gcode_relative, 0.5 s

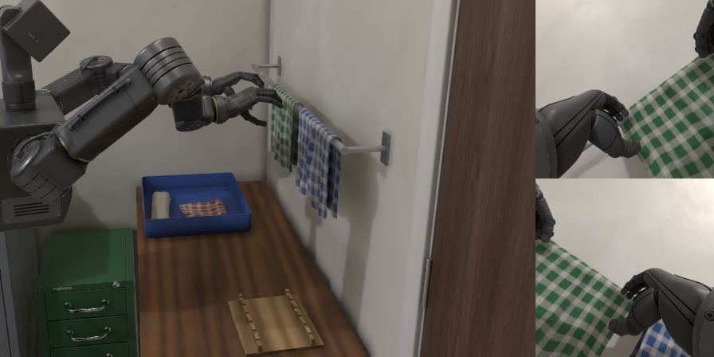R 598 -72 423, 83 1 -55, 55 -11 83, 43, tips 12 11 104, 18 67 105, 4 68 105, -11 68 102, -23 70 92. L 635 105 422, 78 -28 -56, -55 12 -82, 44, tips 12 -11 104, 18 -67 105, 3 -67 105, -11 -68 102, -23 -70 92. Base. Camera -13 -1437 781, 38 86 -33, 92 -40 2

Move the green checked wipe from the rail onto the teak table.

T1 G91 G1 X18.0 Y-3.9 Z12.4 A-2.0 B-9.2 C0.2 S43.8
T2 G91 G1 X18.4 Y-3.9 Z12.8 A-2.0 B-9.5 C0.2 S43.8
